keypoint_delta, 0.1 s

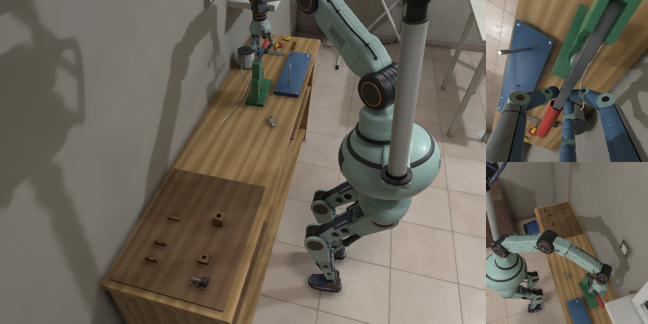R 61 835 1565, 4 100 3, -95 3 31, 12, tips 0 -23 146, 11 5 143, -4 6 145. Base. Camera 1018, -1 70 72, 100 2 0

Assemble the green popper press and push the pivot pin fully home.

R500500500524500491476502507t500487500i512507502m480509500 B500500500
